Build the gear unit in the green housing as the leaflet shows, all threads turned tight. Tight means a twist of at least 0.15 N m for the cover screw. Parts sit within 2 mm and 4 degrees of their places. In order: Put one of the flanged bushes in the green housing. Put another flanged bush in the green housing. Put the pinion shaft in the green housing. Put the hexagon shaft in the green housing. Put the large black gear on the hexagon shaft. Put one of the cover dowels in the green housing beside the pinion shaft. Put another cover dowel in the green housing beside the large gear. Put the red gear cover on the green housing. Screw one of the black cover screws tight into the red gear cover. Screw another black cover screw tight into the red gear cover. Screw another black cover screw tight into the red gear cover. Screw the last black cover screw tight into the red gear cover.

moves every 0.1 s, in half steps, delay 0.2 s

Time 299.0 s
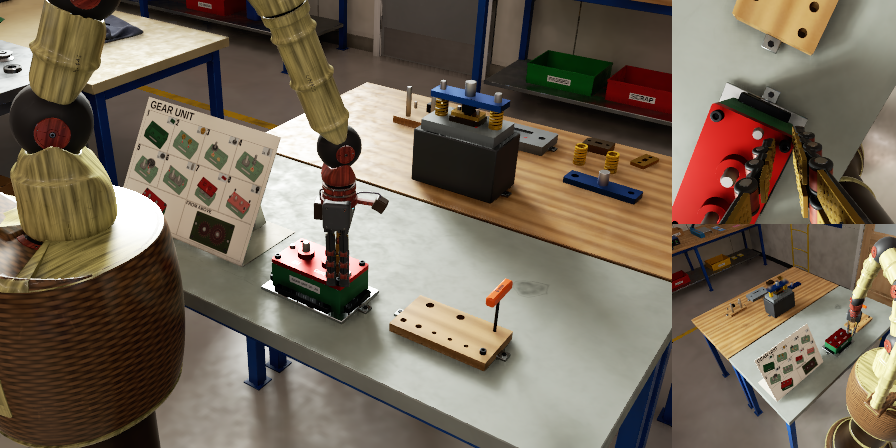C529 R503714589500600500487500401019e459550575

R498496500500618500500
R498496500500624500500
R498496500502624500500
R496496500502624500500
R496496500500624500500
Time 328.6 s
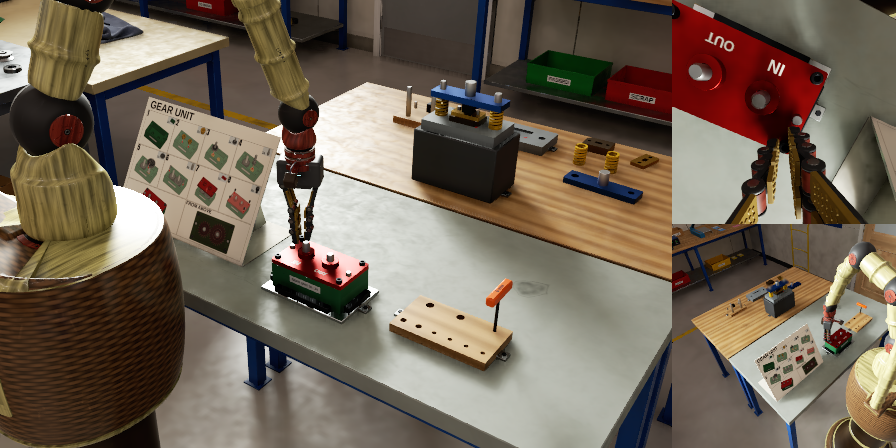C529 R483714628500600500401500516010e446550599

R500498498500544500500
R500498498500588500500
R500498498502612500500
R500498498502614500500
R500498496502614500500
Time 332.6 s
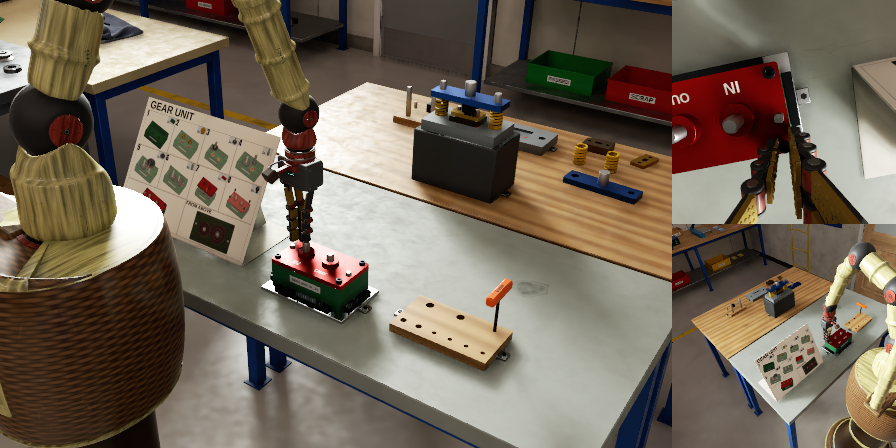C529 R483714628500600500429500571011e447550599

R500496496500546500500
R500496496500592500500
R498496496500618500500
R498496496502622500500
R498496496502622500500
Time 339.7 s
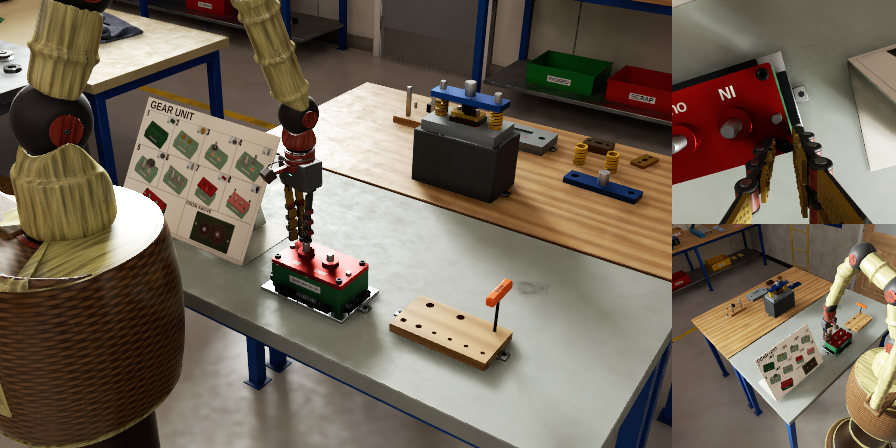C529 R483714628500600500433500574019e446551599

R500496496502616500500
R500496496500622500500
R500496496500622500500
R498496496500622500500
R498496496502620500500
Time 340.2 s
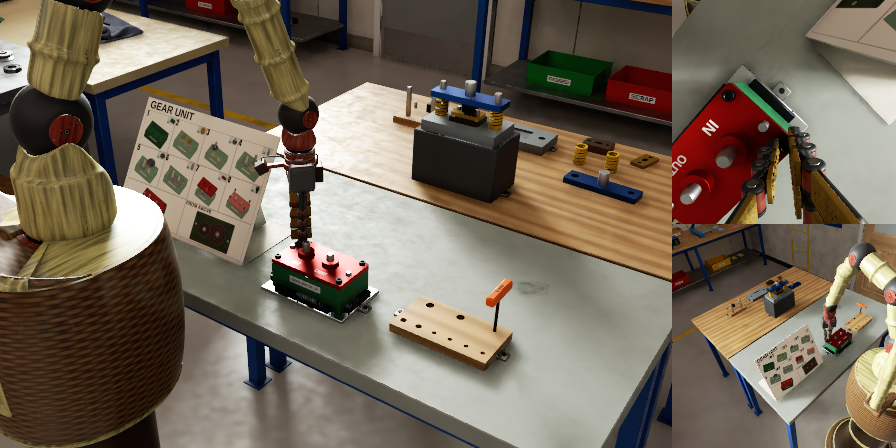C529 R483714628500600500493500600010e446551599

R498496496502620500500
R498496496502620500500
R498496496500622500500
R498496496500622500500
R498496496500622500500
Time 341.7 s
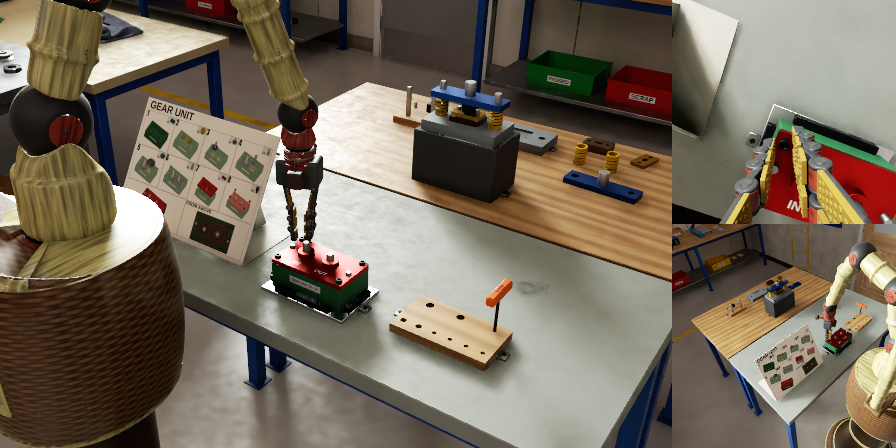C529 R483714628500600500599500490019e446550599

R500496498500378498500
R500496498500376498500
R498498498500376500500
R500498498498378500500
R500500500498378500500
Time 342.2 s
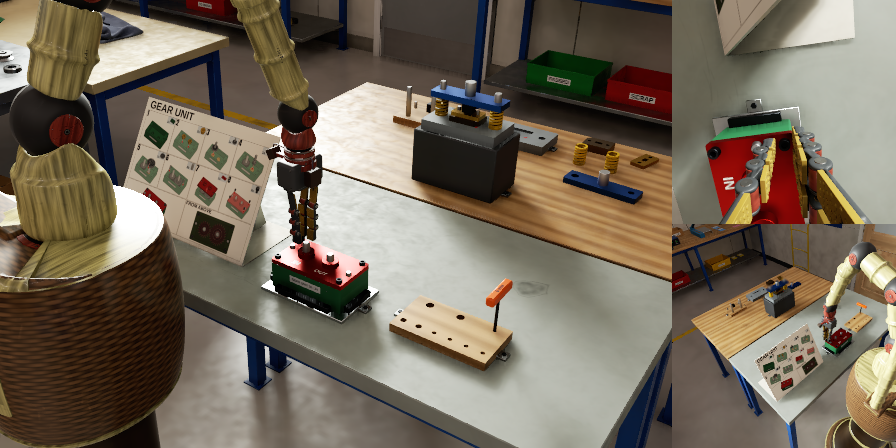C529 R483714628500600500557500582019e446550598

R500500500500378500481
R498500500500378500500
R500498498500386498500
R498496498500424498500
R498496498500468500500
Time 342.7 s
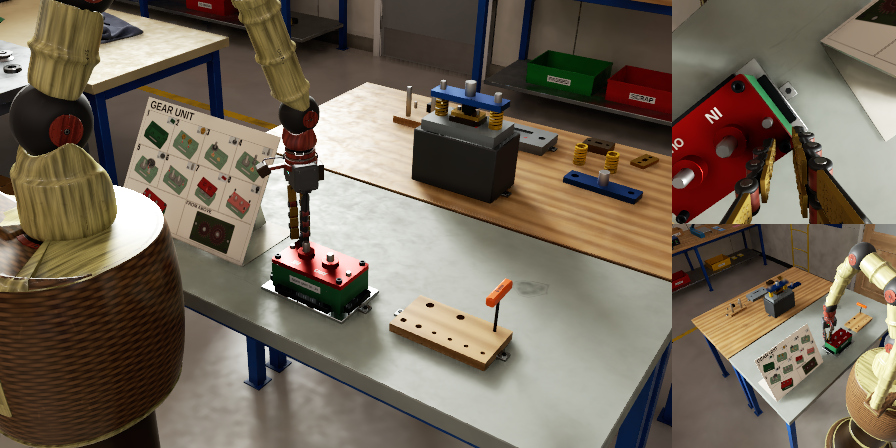C529 R483714628500600500457500590019e446551599

hold
hold
hold
hold
R500496498500546500500
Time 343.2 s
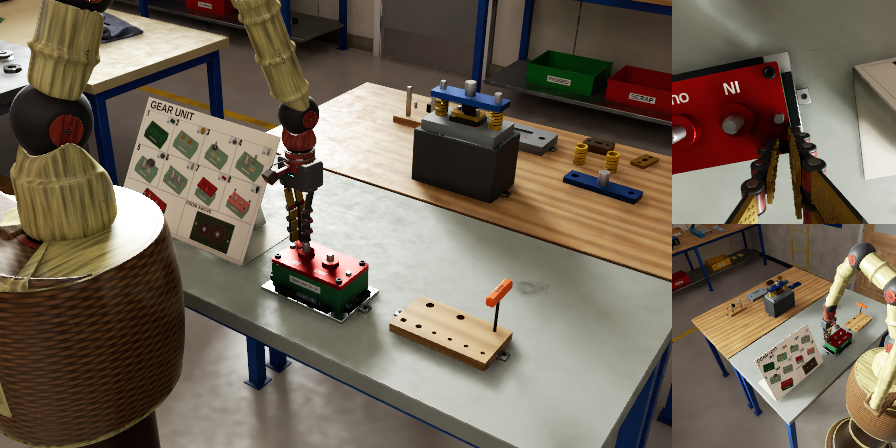C529 R483714628500600500429500570011e446551599

R500496496500594500500
R500496496500620500500
R498496496500620500500
R498496496502620500500
R498496496502620500500
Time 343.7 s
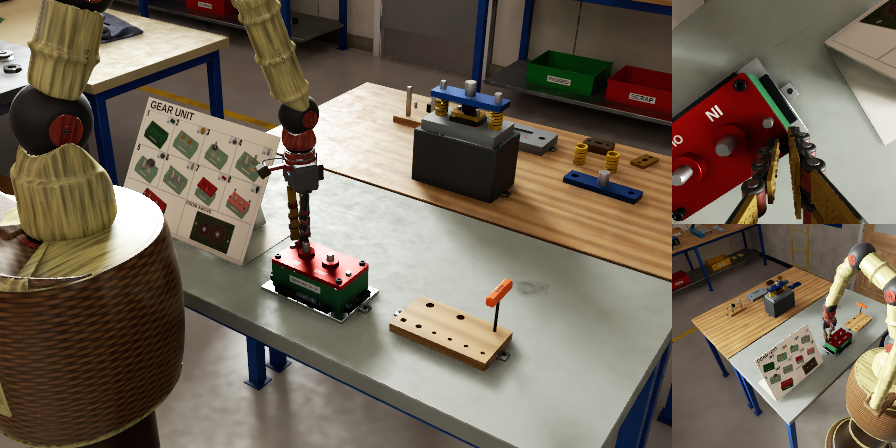C529 R483714628500600500473500596010e447551599

R498496496500622500500
R498496496500622500500
R498496496500622500500
R498496496502620500500
R498496496502620500500
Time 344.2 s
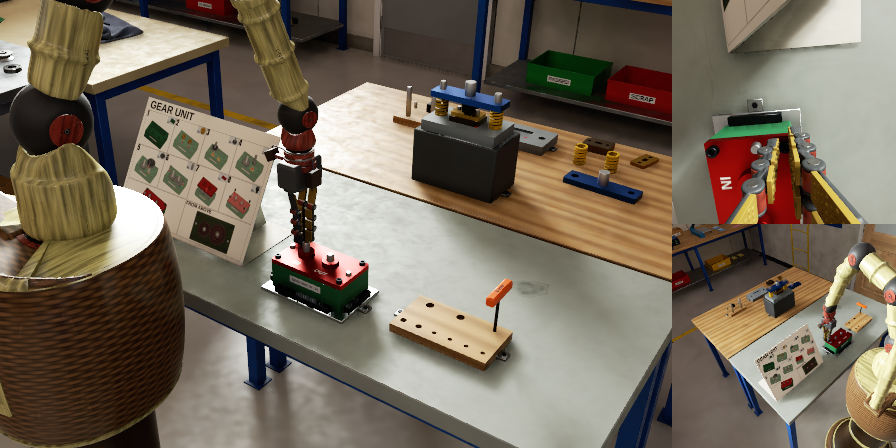C529 R483714628500600500570500572010e446551599

R498496496502620500500
R498496498500622502500
R500496498500614502510
R498496496500578502509
R498496496500530500500
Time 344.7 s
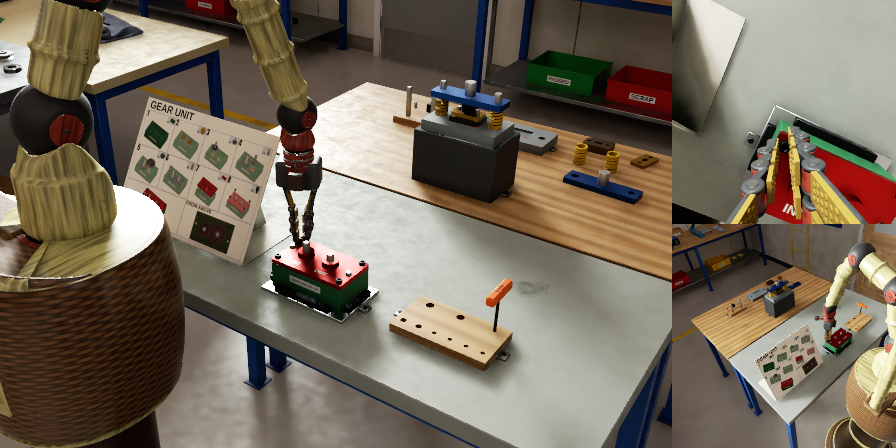C529 R483714628500600500597500475010e446551599

R498494496500466500500
R498490496500412500500
R500492498500384500500
R500496498500378500500
R500498498500380500500
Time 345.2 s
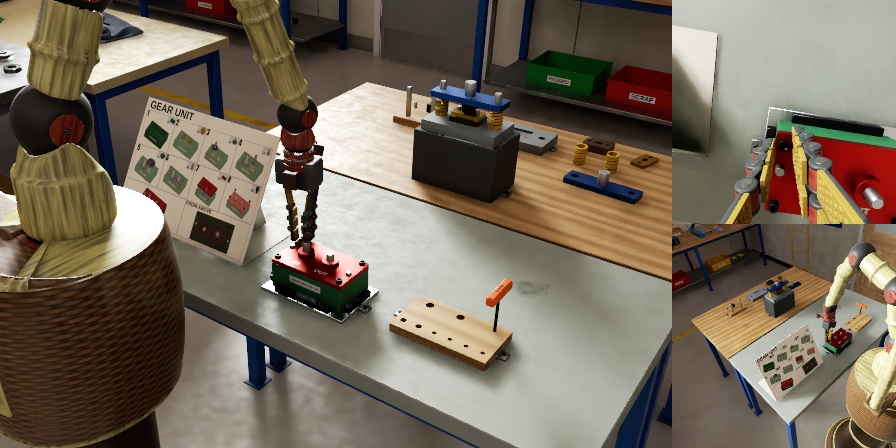C529 R483714628500600500595500469019e446550599

R500498498500380500500
R500496498500380500500
R500496498498378500500
R500496498500378498500
R500498498500378500500
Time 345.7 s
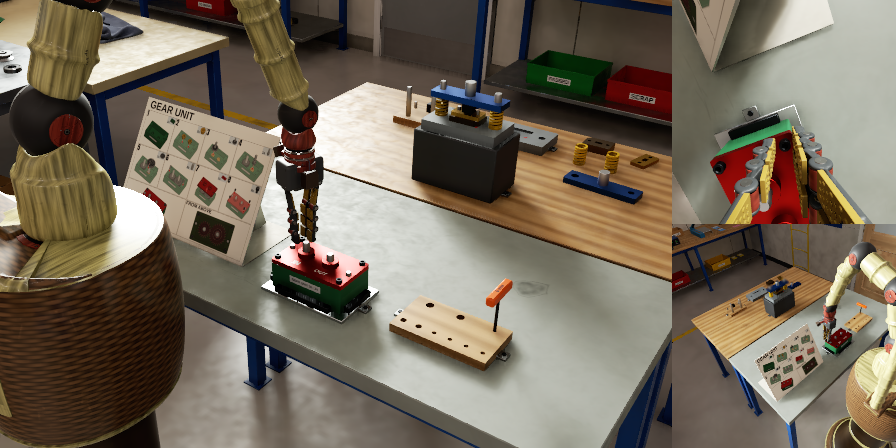C529 R483714628500600500575500567019e446550599

R500498498500380500500
R500498500498380500500
R500498500500380498500
R498500500500386498481
R498500498500422500500
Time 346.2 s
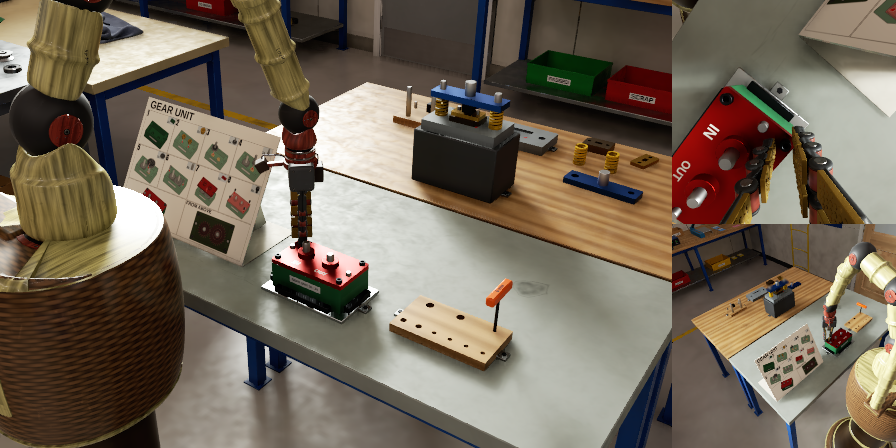C529 R483714628500600500479500598019e446550599

R498498498500470500500
R500496498500536500500
R498496498500588500500
R498498498500616500500
R498498496500622500500
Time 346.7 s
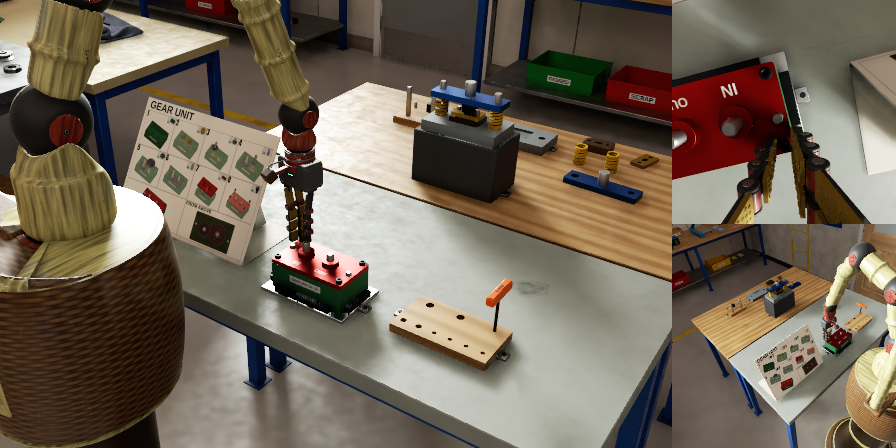C529 R483714628500600500438500578013e446550599

R498498496502622500500
R498498496502622500500
R498498498500622500500
R498498498500622500500
R498498498500622500500
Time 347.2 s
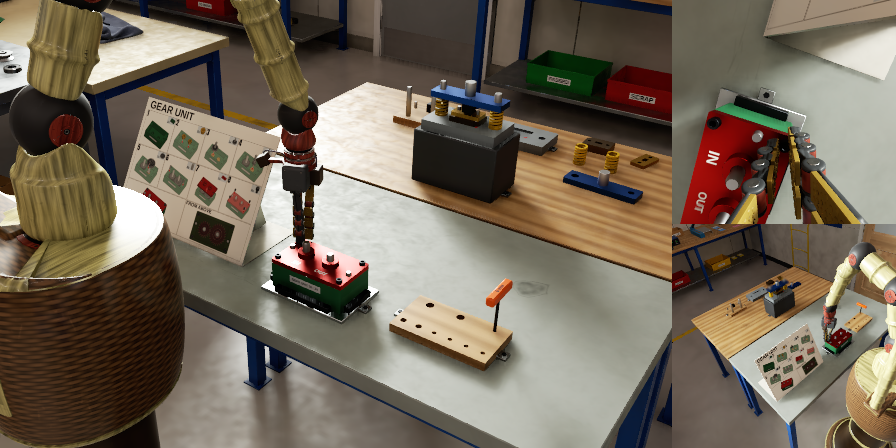C529 R483714628500600500535500593010e446550599

R498498498502624500500
R498498496502624500500
R498498496502622500510
R500498498500622502509
R500498498500614502500
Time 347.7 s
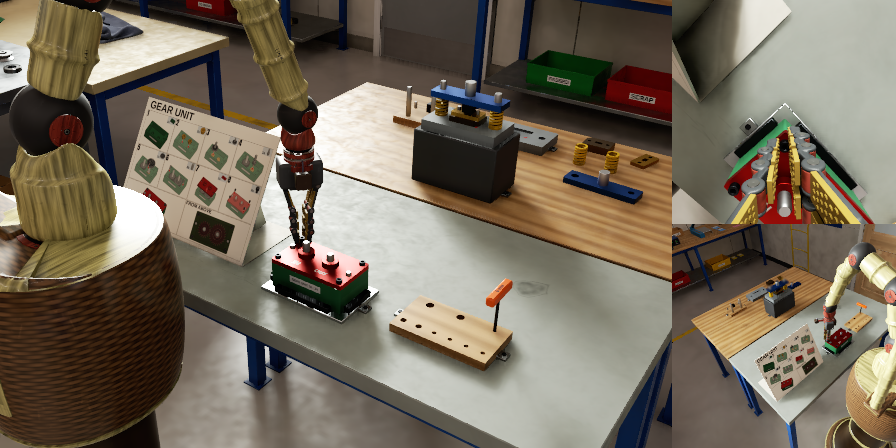C529 R483714628500600500599500514010e446550599

R500498496500576500500
R498498496500532500500
hold
hold
hold
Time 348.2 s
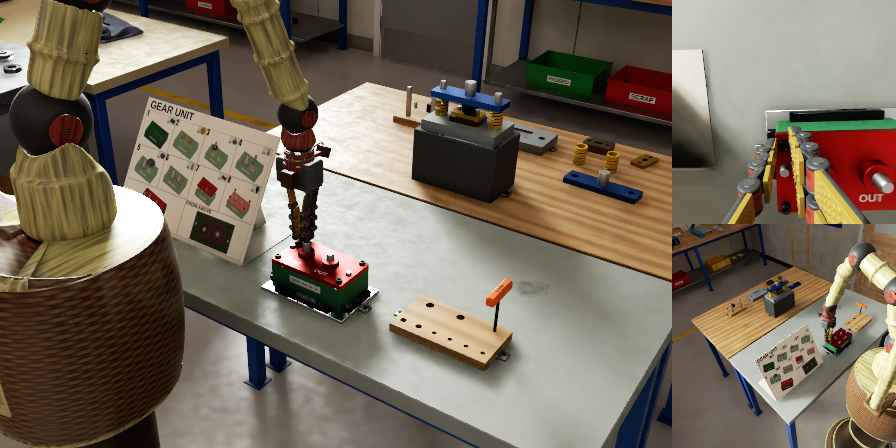C529 R483714628500600500581500442019e446551599

hold
hold
R500494498500454500500
R500492498500406498500
R500492498500380498500
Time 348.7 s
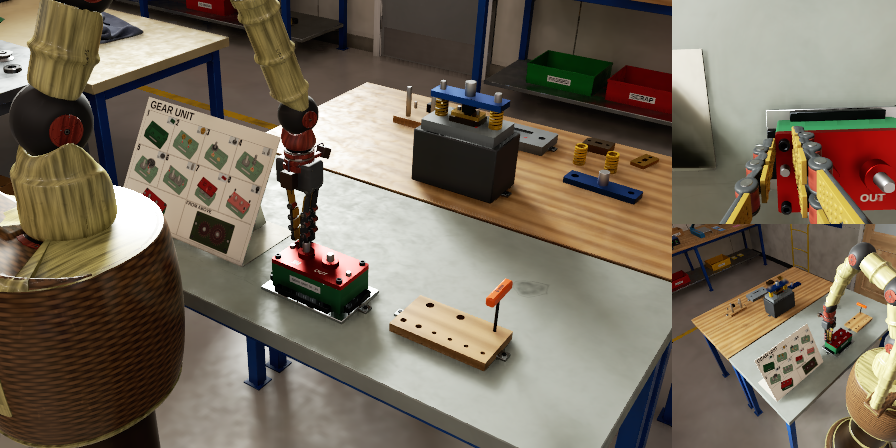C529 R483714628500600500582500443019e446551599

R498496498500380500500
R500496498500380500500
R500498498500380500500
R500496498500378500500
R498498496498378500500
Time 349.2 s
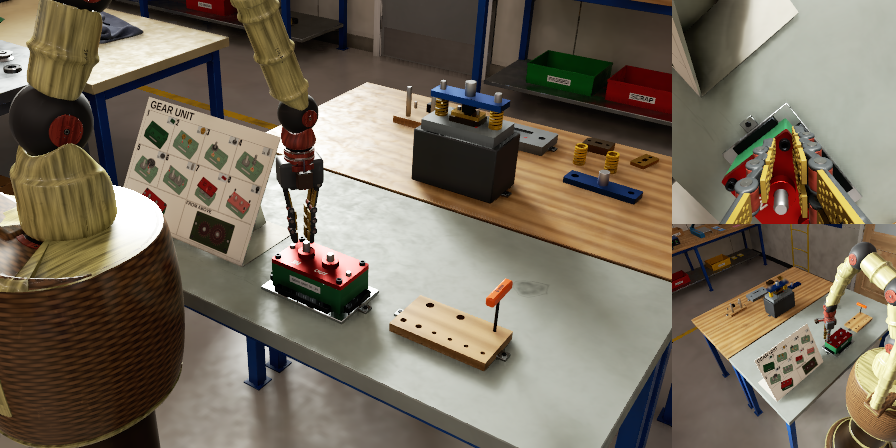C529 R483714628500600500592500540019e446550599

R500496498500378498500
R500498498500380498500
R500496500500380500500
R498498498498380500500
R500498500498378500500
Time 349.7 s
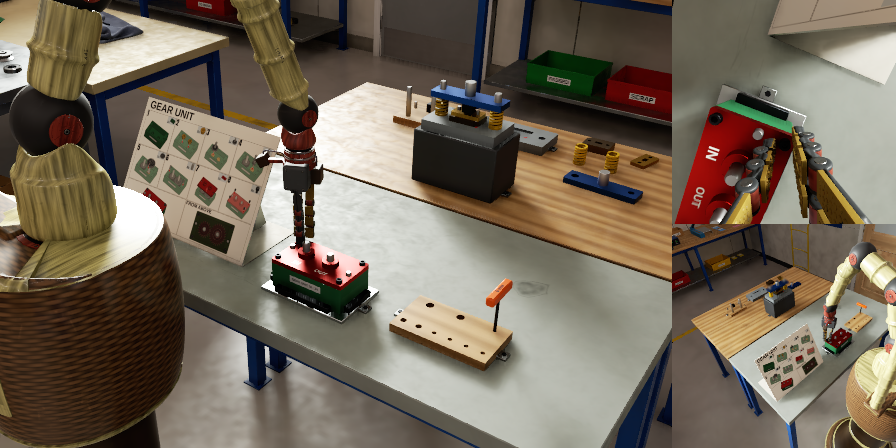C529 R483714628500600500511500599019e446550598

R500500498500386500481
R500500500500422500500
R498500498500470500500
R498498498500534500500
R498496498500588500500
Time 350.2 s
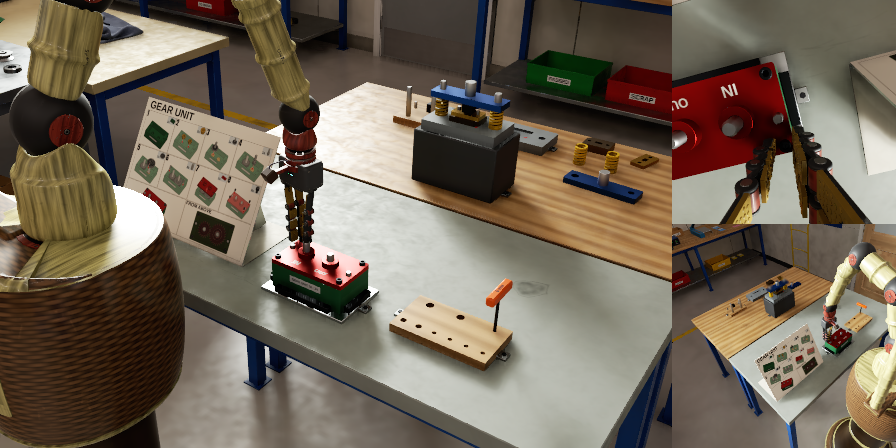C529 R483714628500600500431500573019e446551599

R498496498502616500500
R500496496502622500500
R500496496500620500500
R500496496500620500500
R500498498500620500500
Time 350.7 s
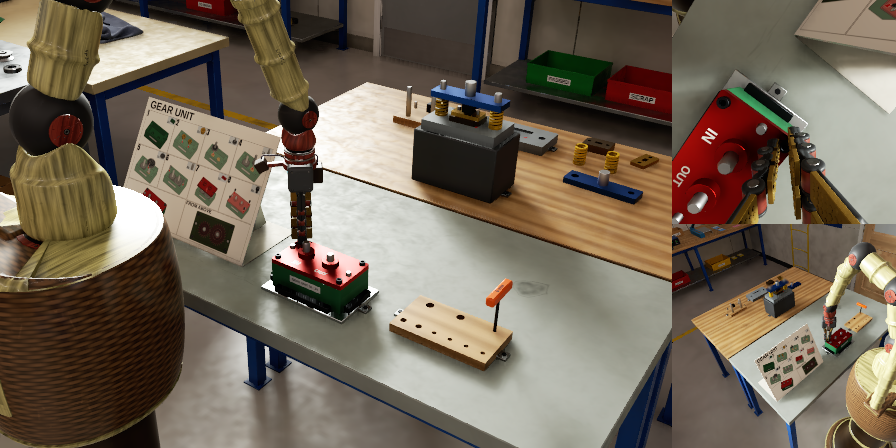C529 R483714628500600500504500600009e446551599

R498498496502622500500
R500498496502622500500
R500498496500622500500
R500498496500620500500
R500498496500620500500
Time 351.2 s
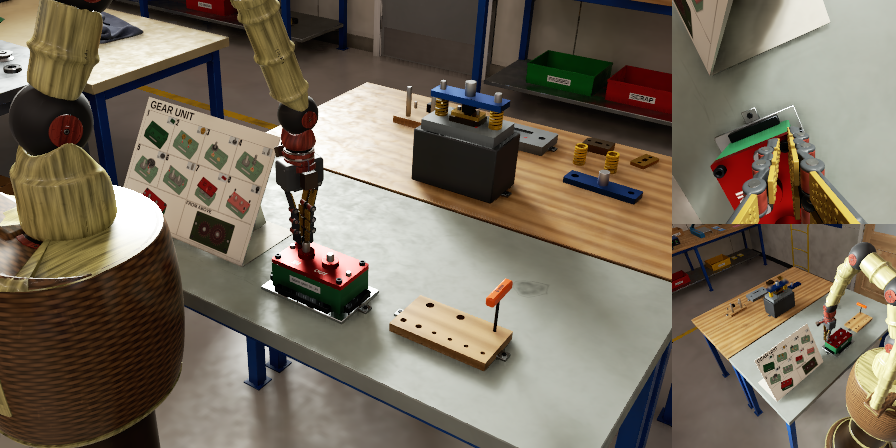C529 R483714628500600500589500546008e446550599

R498498496500620500500
R498498496500614500510
R498498496500578500500
R498498496500530500500
R500496496500464500500
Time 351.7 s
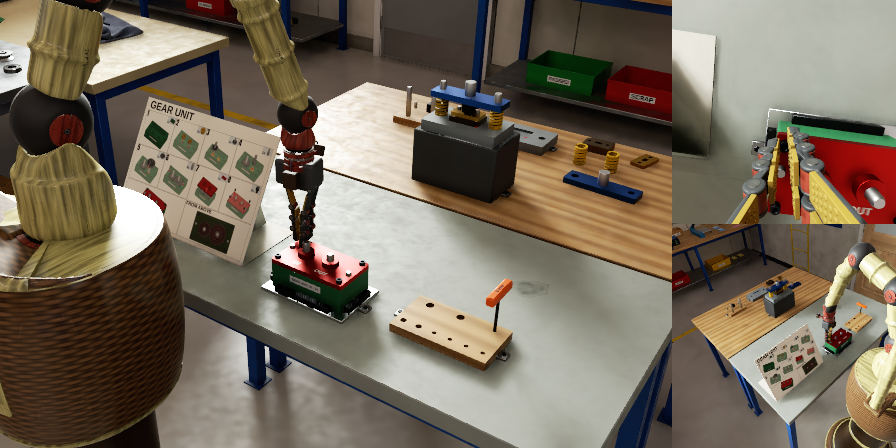C529 R483714629500600500587500450008e446551599

R500494496500412500500
R500492498500384500500
R498494498500378500500
R498496498500378500500
R500498498500378500500
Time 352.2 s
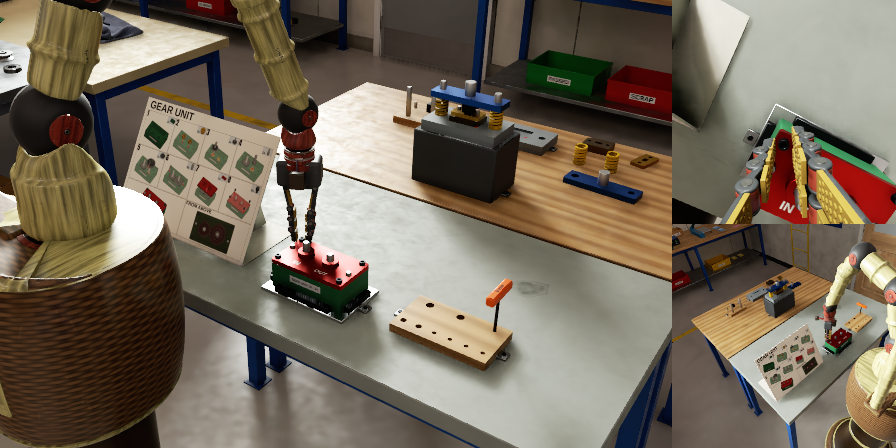C529 R483714628500600500600500500018e446550599

R500498498498378500500
R500498498498378498500
R500496498500376498500
R500496498500376500500
R500498498500378500500
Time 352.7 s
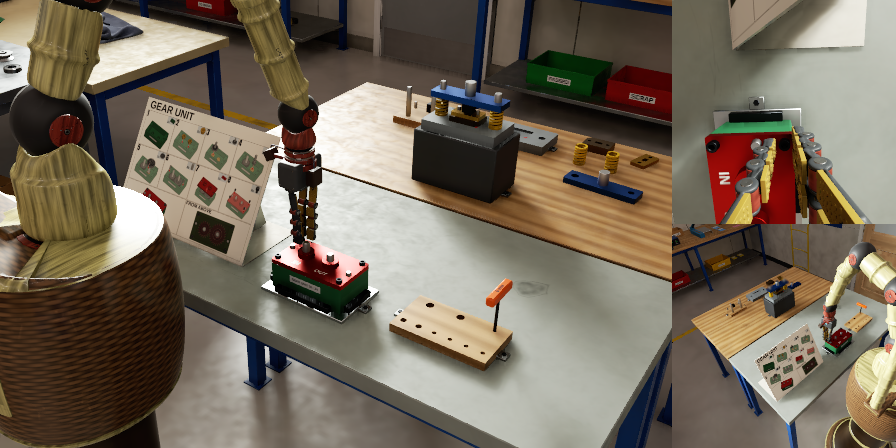C529 R483714628500600500549500587019e446550599

R500500498500378500481
R498500498500378500500
R498498500498386500500
R498498500498424498500
hold
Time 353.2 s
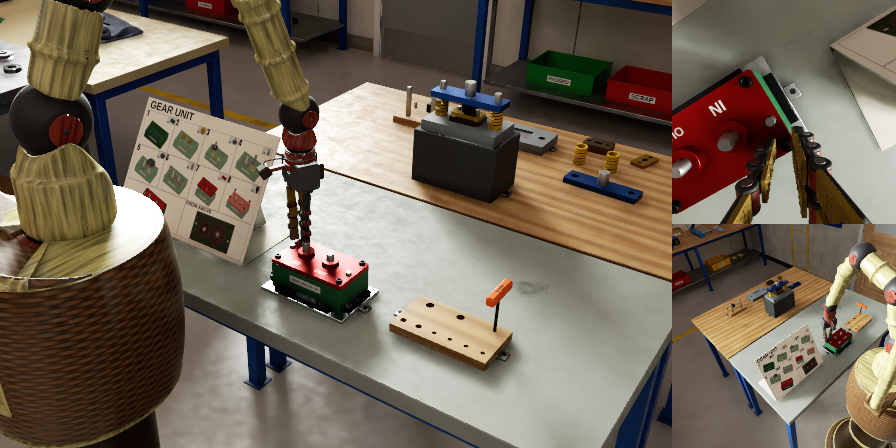C529 R483714628500600500447500585016e446550599

hold
hold
hold
hold
R500498498502546502500
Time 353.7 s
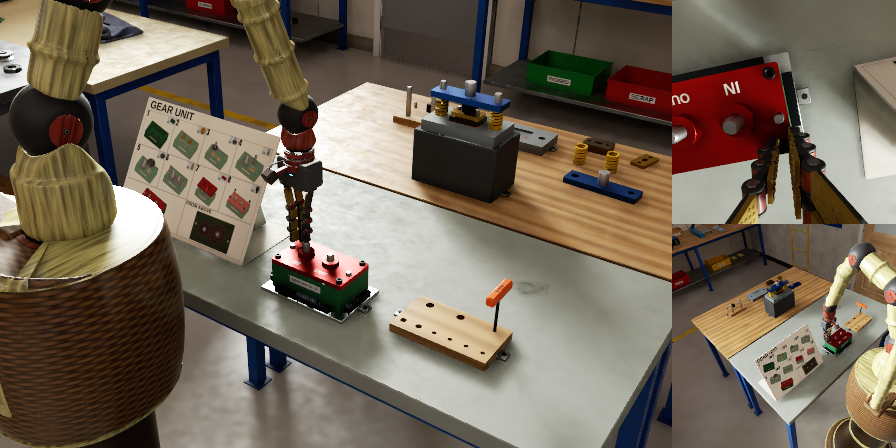C529 R483714628500600500429501571010e446551599

R500498498502592502500
R500498498502620500500
R500498498500620500500
R500498498500620500500
R500498498502622500500
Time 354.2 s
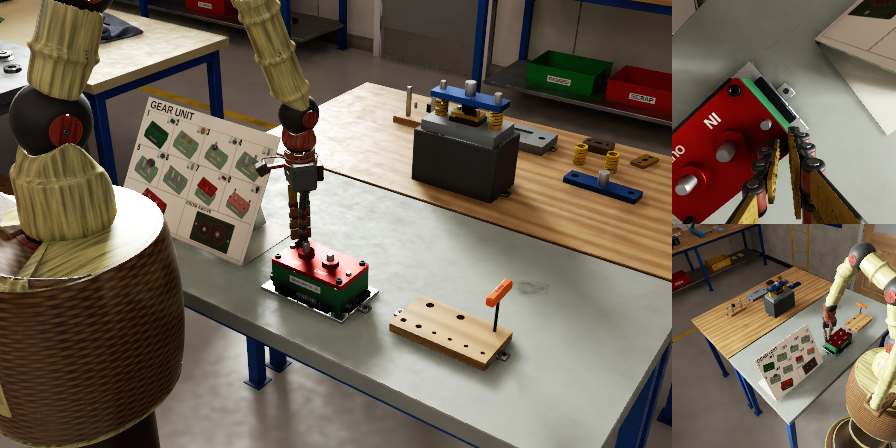C529 R483714628500600500483500599010e446551599

R500498496502622500500
R500498496502622500500
R500498496500620500500
R500498496500620500500
R500498496500620500500
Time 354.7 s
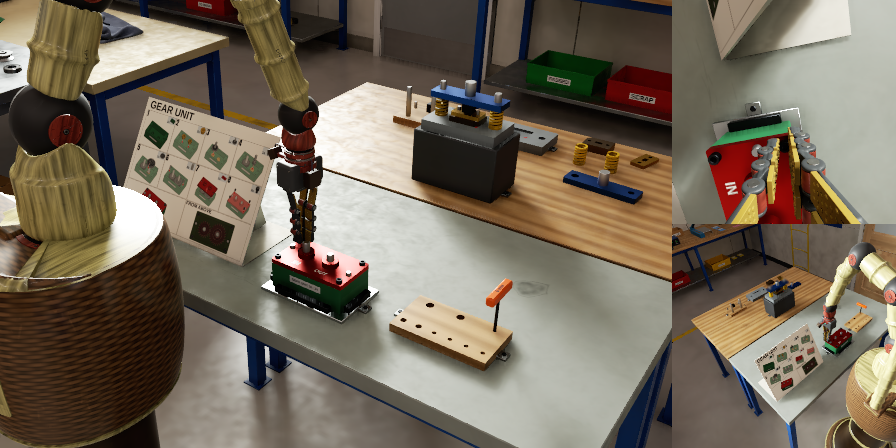C529 R483714628500600500577500564010e447551599

R498498496500622500500
R498498496500622500500
R498498496500614500510
R498498496500578500500
R498498496500530500500
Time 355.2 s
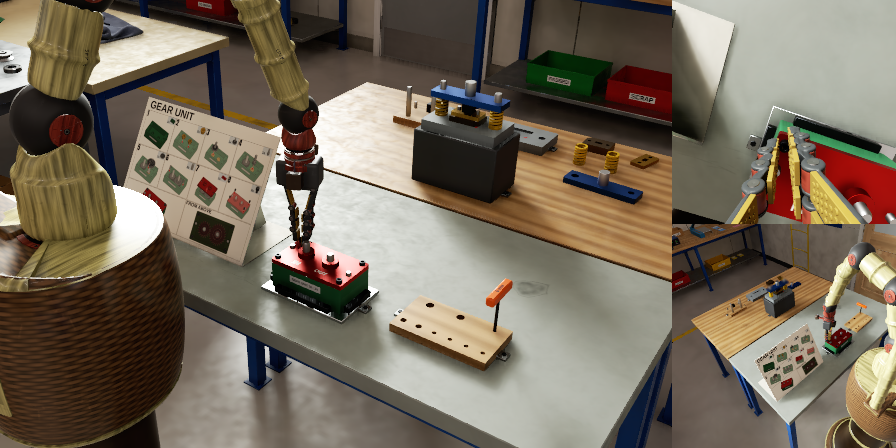C529 R483714629500600500594500465010e446551599

R498494496500464500500
R498492494500412500500
R500494494500384500500
R500496496500380498500
R500498498500380498500
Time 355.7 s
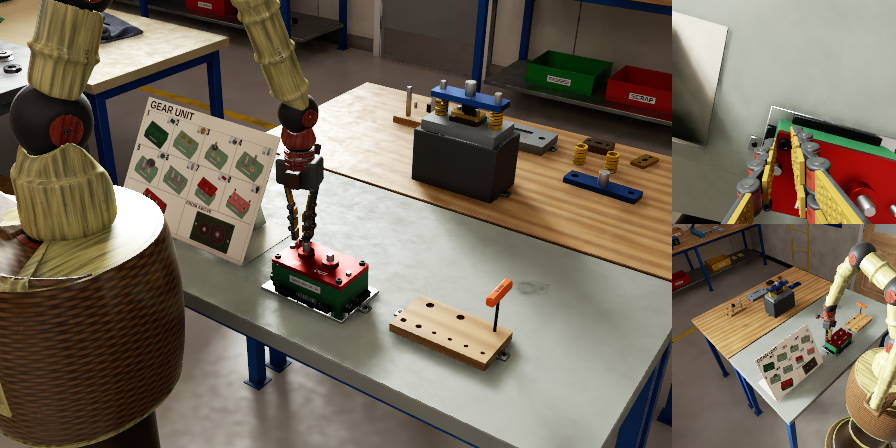C529 R483714628500600500598500479019e446550599

R498496500500378500500
R498498498498378500500
R500496498498380500500
R500498498500380500500
R500496500500378500500
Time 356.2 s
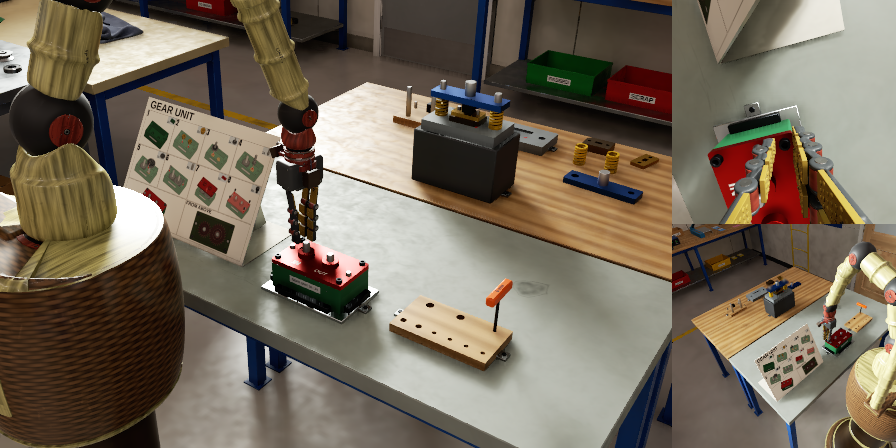C529 R483714628500600500567500574020e446550599

R500498498500378500500
R500496498500380500500
R500498498500380500500
R500500500500386498480
R498500500500422498500
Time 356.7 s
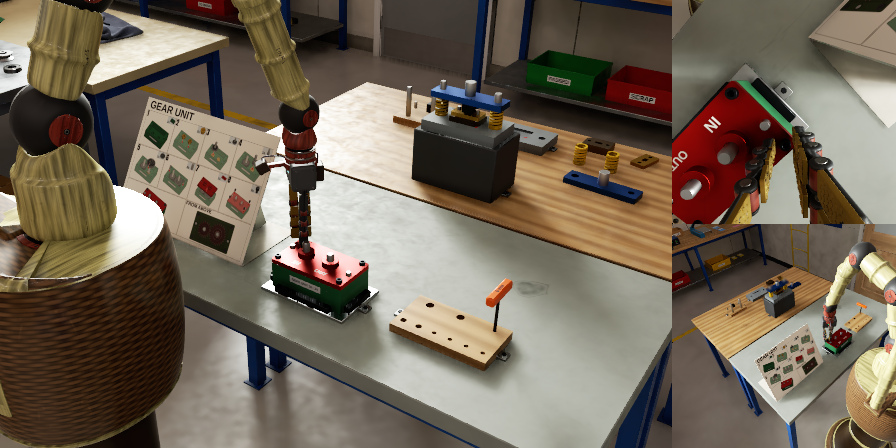C529 R483714628500600500469500595020e446550599

R498498498500470500500
R498498498500536500500
R498498498500588500500
R498498498500616500500
R498496496500622500500
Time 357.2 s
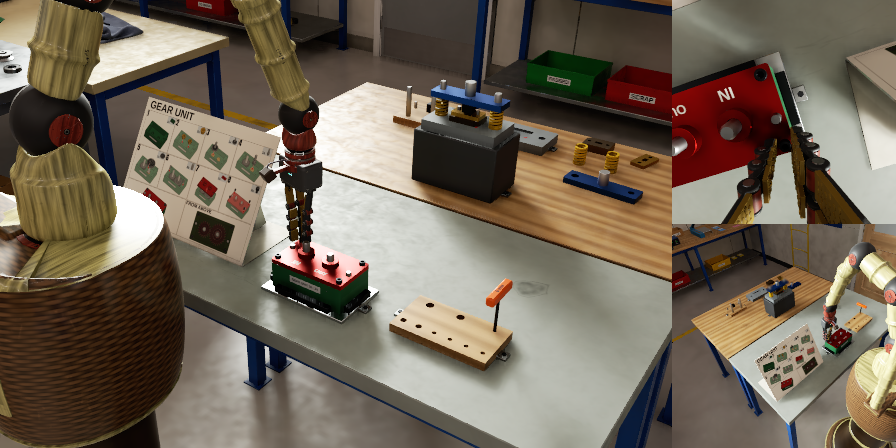C529 R483714628500600500445500583013e446550599

R498496496502622500500
R498496496502622500500
R498496496502622500500
R498496498500624500500
R498496498500624500500
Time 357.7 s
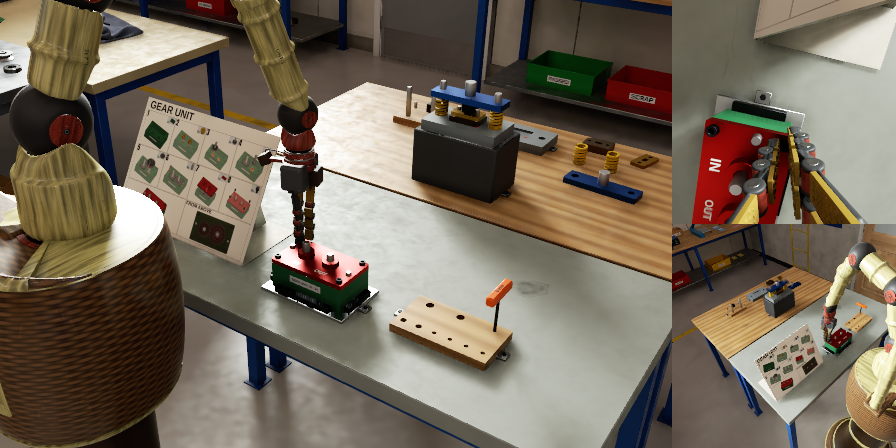C529 R483714628500600500545500589009e446550599

R500496498502622502500
R500496496502622500500
R500496496502622500510
R498496496500622500500
R498496496500616500500
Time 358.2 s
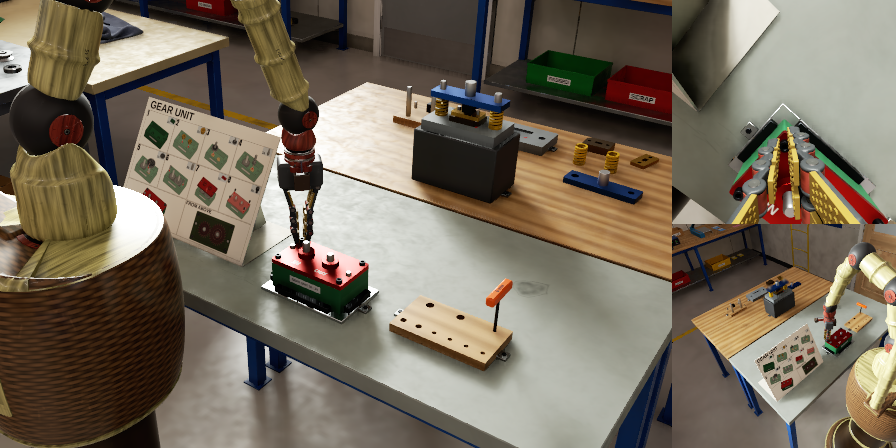C529 R483714628500600500600500504008e446551599

R498496496500576500500
R498498496500532500500
hold
hold
hold
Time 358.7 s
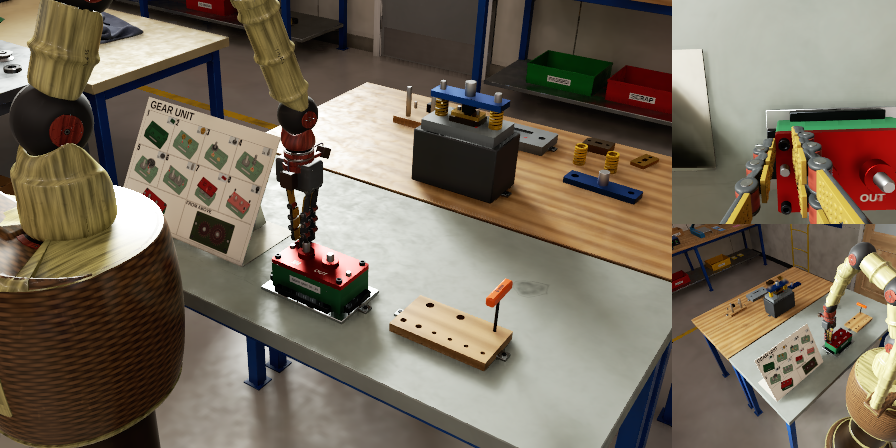C529 R483714628500600500581500442019e446550599

hold
hold
hold
R498494498500454500500
R500492496500406500500
R500492498500380500500
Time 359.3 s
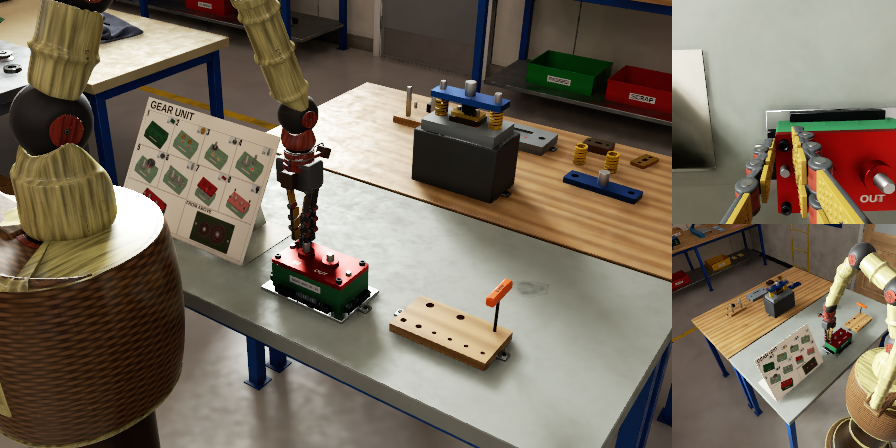C529 R483714628500600500582500442019e446551599

R500496498500380500500
R500496498500380498500
R500498498500380498500
R498496498500378500500
R498498498498378500500
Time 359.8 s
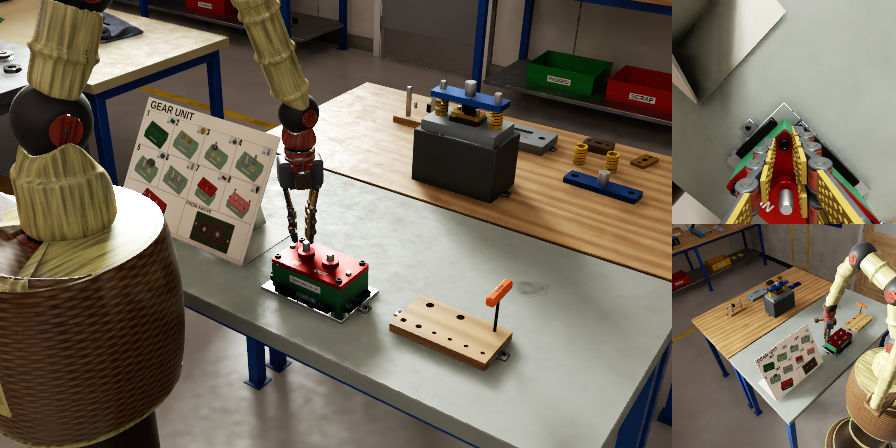C529 R483714628500600500595500531019e446550599

R500496498498380500500
R500498498500380500500
R500496498500380500500
R500498498500378500500
R500498500500378498500
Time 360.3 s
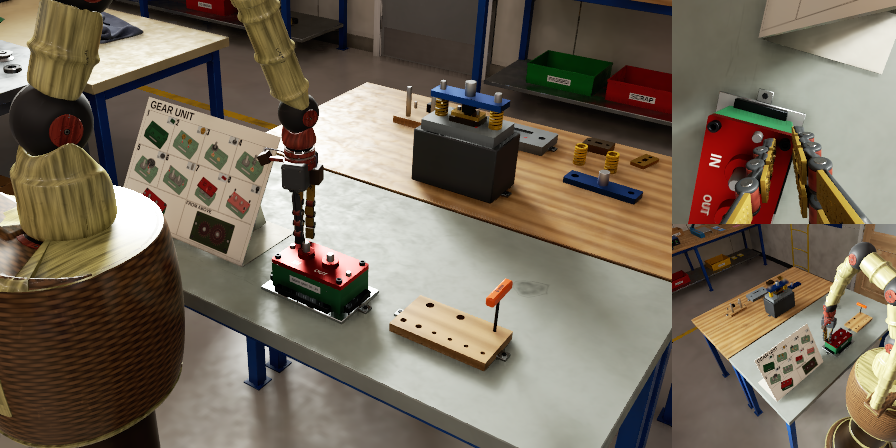C529 R483714628500600500521500598019e446550599

R500502500500386498481
R498500498500422500500
R498498498500470500500
R500496498500536500500
R498498498500586500500
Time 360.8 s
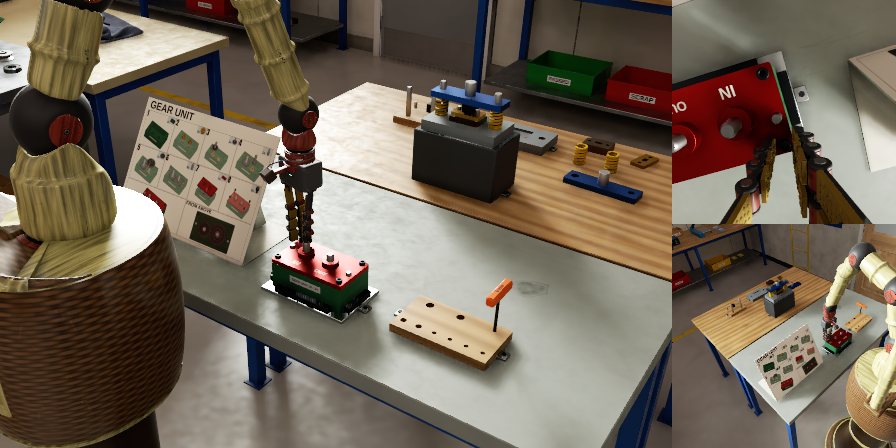C529 R483714628500600500433500574019e446551599

R498498498500614500500
R498498496500620500500
R498498496502622500500
R500498498502620500500
R500498498502622500500
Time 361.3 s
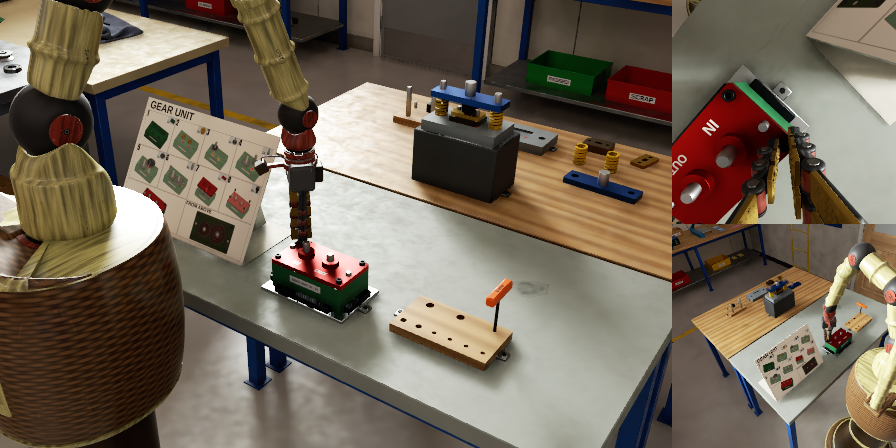C529 R483714628500600499492501600010e446551599

R502498496500622502500
R502498496502622500500
R502498494500622500500
R500498492500622500500
R498498492500622500500
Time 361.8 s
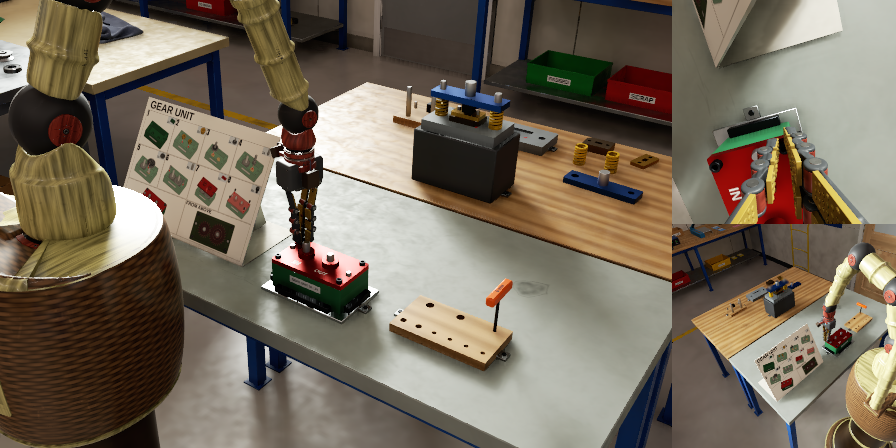C529 R483714629499600500582500557011e446551599

R498498494500622500500
R498498494500614500500
R498498494500582502500
R496498494500542502500
R496498494500516500500
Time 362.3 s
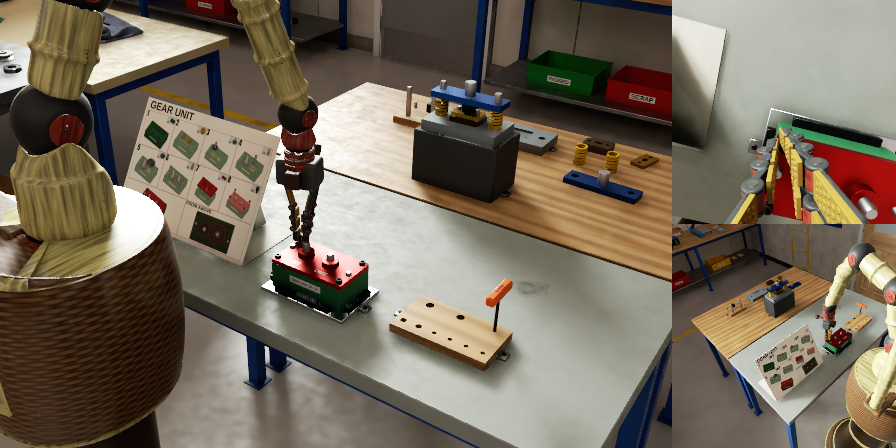C529 R483714629500600500591500459010e446551599

hold
hold
R496498494498502502510
R494498494498502502506
hold
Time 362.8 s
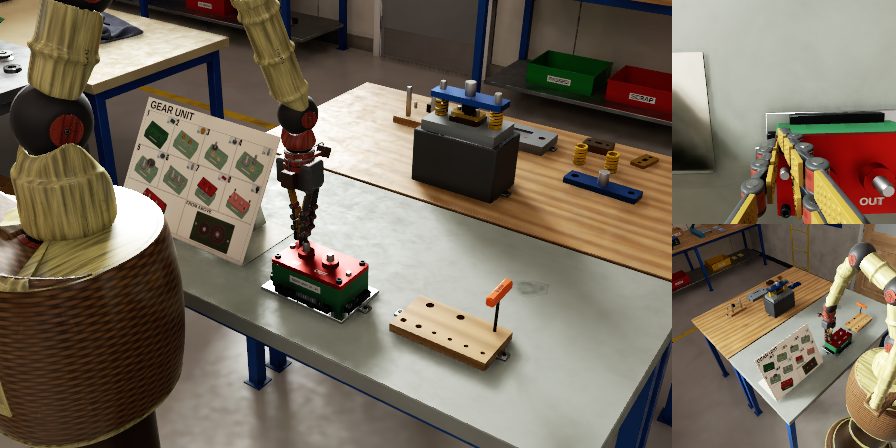C529 R483714629501600501582500443011e446551599

hold
hold
hold
hold
hold
hold
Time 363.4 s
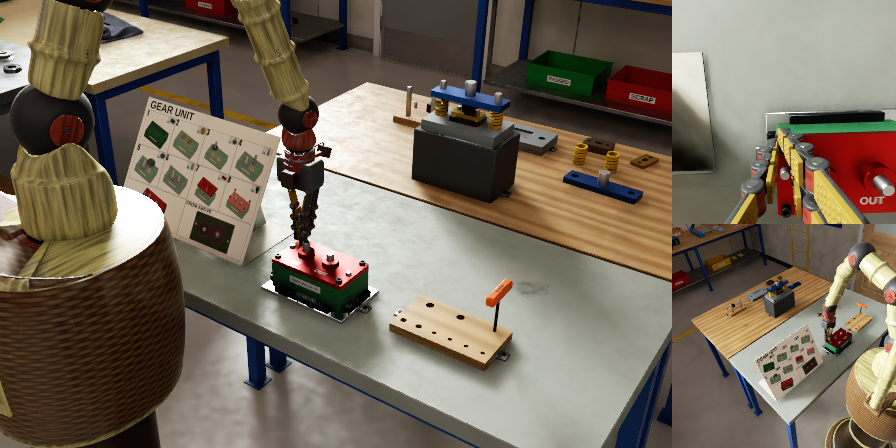C529 R483714629500600500581500442011e446551599

hold
R496494492
R496482492
R496462492
R496432494
R500406498
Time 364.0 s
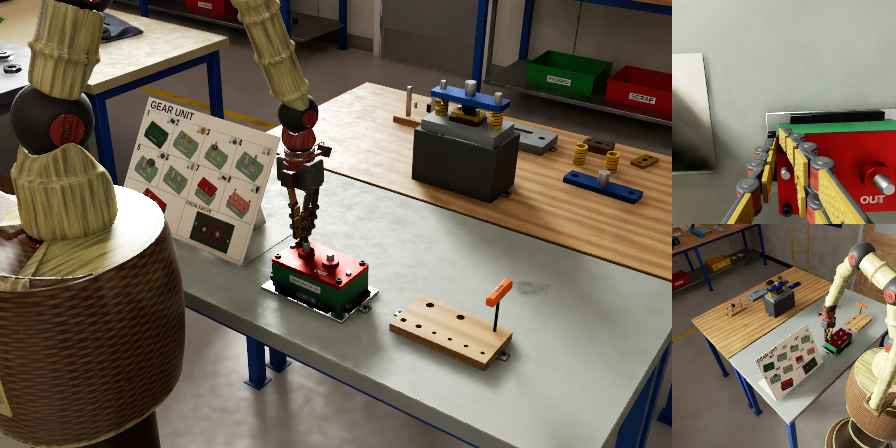C529 R483714629500600500581500442017e446550598

R500392500
R498392500500498500540
R498406500500498500540
R498424500498500502540
R500448498498500502540
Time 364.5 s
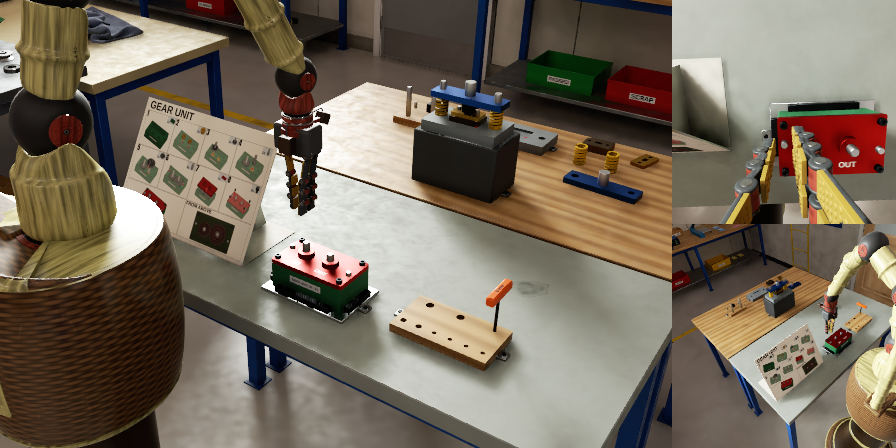C529 R483692628501600501581500442019e436536590

R500466500500500502540
R500480498
R500486498
R500492498
hold
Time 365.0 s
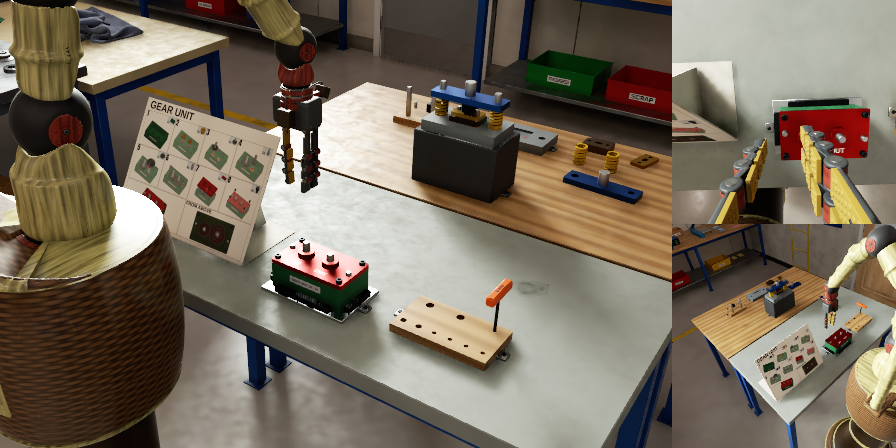C529 R483680628500600500581500442043e430529586

R498496498
hold
hold
hold
hold
